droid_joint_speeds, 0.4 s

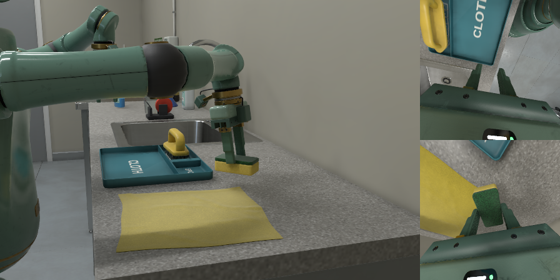R joints 103 6 -93 62 -130 110 65, 595 -39 991, 12 -10 -99, 69 72 1, 48. L joints 112 75 -75 135 163 -136 25, 324 306 1095, 0 0 -100, -100 -1 0, 36. Torso joints 299. Base. Camera 279 -926 1231, 27 94 -21, 96 -28 0

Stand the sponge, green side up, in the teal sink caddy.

[-0.02, -0.50, 0.07, -0.29, -0.12, 0.37, 1.27, 0.59, 0.00, 0.00, 0.00, 0.00, 0.00, 0.00, 0.00, 0.68, 0.000, 0.000, 0.000, 0.000]
